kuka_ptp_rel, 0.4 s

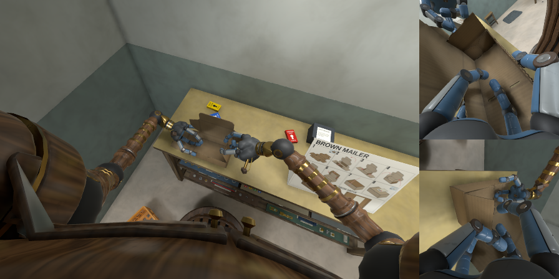R joints 79 42 -120 123 56 -53 12, 491 7 145, 19 71 -67, 74 35 58, 0, tips 0 33 126, 37 0 179, 0 37 179, -34 2 179. L joints 69 30 -82 70 99 -93 -9, 538 176 50, -20 -92 -35, -98 17 10, 130, tips 0 79 180, 15 0 179, -4 -70 178, -14 0 177. Torso joints 509. Base. Camera 98 15 916, 48 11 -87, 22 -98 0

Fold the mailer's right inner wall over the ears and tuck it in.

R: PTP_REL {A1 -0.57, A2 -0.43, A3 0.31, A4 -0.44, A5 -0.30, A6 -0.08, A7 0.12}
R: SET_thumb({thumb_x 0.0, thumb_y 1.3, thumb_z -5.0})
R: SET_ring({ring_x -9.6, ring_y -7.8, ring_z 0.5})
L: PTP_REL {A1 -0.01, A2 0.01, A3 0.02, A4 -0.07, A5 0.02, A6 -0.03, A7 -0.07}
L: GRIP(114.7)
L: SET_ring({ring_x 2.1, ring_y 0.9, ring_z -1.4})
